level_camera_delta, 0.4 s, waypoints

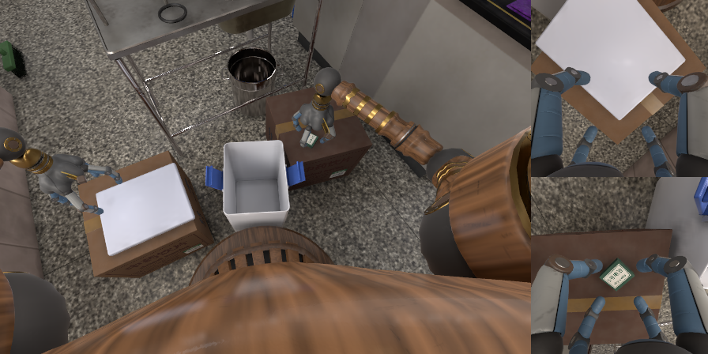R 190 842 562, 0 100 -1, -85 0 53, 88, tips 0 -54 179, 54 0 179, 0 54 179, -54 0 178. L -581 775 285, 19 98 -6, 42 -14 -90, 139, tips 0 80 179, 79 0 179, 0 -79 179, -79 0 179. Camera 1233, 0 92 40, 100 0 0

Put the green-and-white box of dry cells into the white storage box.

R505539504501500500465t500519495i474500493m500474493r526500493 L500500500500500500501t500500500i500500500m500500500r500500500
